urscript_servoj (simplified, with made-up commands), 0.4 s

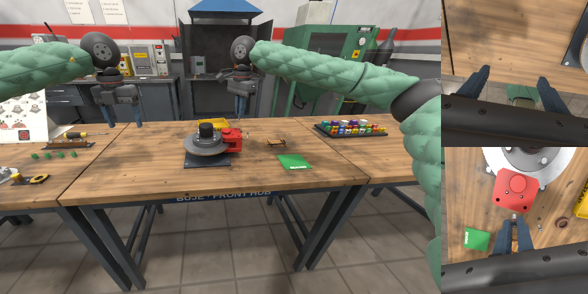R joints 105 40 -85 101 103 -102 -58, 761 -148 191, 1 0 -100, 87 50 0, 10. L joints 107 54 -85 112 -74 103 -124, 683 259 192, 0 0 -100, -6 -100 0, 80. Torso joints 478. Base. Head -6 31. Camera 152 -8 410, 85 -9 -53, -10 -99 0
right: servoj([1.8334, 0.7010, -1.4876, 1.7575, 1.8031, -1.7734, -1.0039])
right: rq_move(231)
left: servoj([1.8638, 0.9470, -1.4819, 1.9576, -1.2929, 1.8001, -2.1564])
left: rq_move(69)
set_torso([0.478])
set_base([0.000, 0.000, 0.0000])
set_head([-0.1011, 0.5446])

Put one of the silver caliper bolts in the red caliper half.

right: servoj([1.8044, 0.7321, -1.4700, 1.8640, 1.8114, -1.7622, -1.1009])
right: rq_move(255)
left: servoj([1.8633, 0.9463, -1.4824, 1.9563, -1.2936, 1.8002, -2.1572])
set_base([0.000, 0.000, -0.0002])
